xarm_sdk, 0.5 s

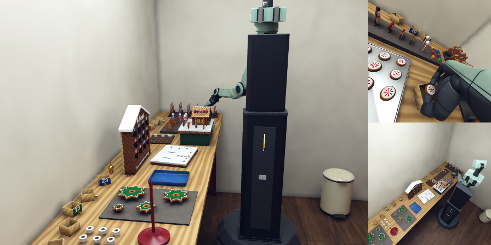R 551 442 888, 0 0 -100, 39 92 0, 16, tips 23 32 129, 23 80 130, 8 53 80, -13 50 71. Base. Camera -2060 153 1611, 95 17 -28, 17 -99 -2
arm.set_servo_cartesian([551.0, 441.5, 888.3, 180.0, -0.1, 157.3])
arm.set_gripper_position(115)
arm.move_thumb(22.8, 31.7, 128.8)
arm.move_index(23.5, 80.2, 129.6)
arm.move_middle(7.8, 52.6, 80.4)
arm.move_ring(-13.3, 50.1, 70.9)
base.move(0.0, 0.0, 0.0)

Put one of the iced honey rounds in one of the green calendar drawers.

arm.set_servo_cartesian([551.0, 441.6, 887.2, 179.9, 0.0, 157.3])
arm.set_gripper_position(124)
arm.move_thumb(22.8, 30.7, 128.8)
arm.move_index(23.5, 81.2, 129.6)
arm.move_middle(7.8, 52.6, 80.6)
arm.move_ring(-13.2, 49.9, 71.1)
